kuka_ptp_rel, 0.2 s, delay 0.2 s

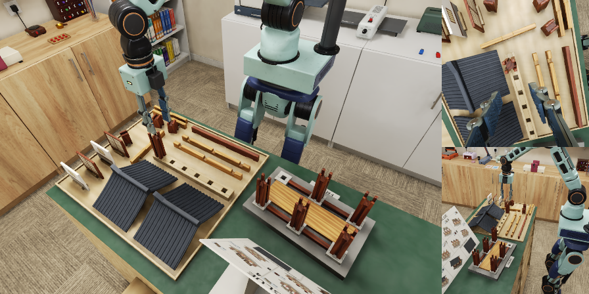R joints 2 29 -16 97 9 55 69, 520 -126 200, 0 0 -100, -100 0 0, 50. Torso joints 433. Base. Camera 877 382 691, -54 -43 -72, -58 81 -6

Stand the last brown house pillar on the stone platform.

PTP_REL {A1 1.01, A2 0.89, A3 0.19, A4 0.12, A5 0.38, A6 -1.37, A7 -1.54}
